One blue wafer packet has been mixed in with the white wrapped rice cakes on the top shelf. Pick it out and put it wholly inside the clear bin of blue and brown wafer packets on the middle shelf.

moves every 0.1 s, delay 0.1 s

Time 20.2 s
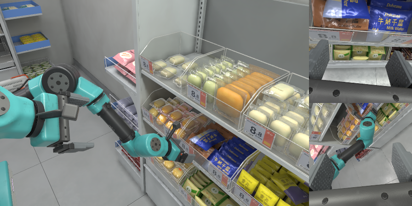C535 R463583353562556556519558421094 L533681426575553539549494413094

hold
hold
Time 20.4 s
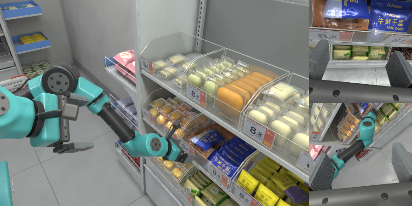C535 R463583353562556556519558421094 L533681426575553539549494413094

done
